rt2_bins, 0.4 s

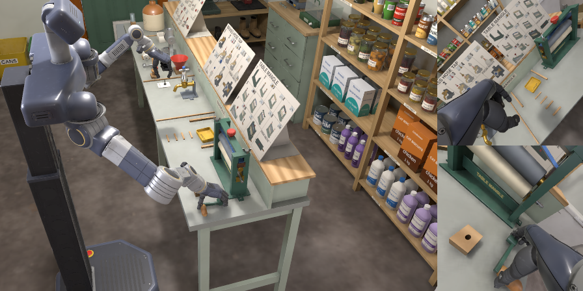R 503 -164 20, -1 1 -100, 99 12 -1, 95, tips 15 -8 124, 21 104 125, 4 100 125, -13 95 122, -28 96 106. L 429 439 322, 0 -1 -100, -97 26 0, 19, tips 16 -24 125, 14 -72 125, 6 -43 74, -10 -41 66, -21 -39 60. Base. Camera 162 -1309 1243, 24 76 -61, 96 -29 2

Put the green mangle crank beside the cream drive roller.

0 154 119 184 125 96 138 41 128 128 128 128 128 128 128 128 128 128 128 128 128 128 128 128 128 128 128 128 128 205 128 128 128 128 128 128 128 128 128 128 128 128 128 128 128 128 128 128
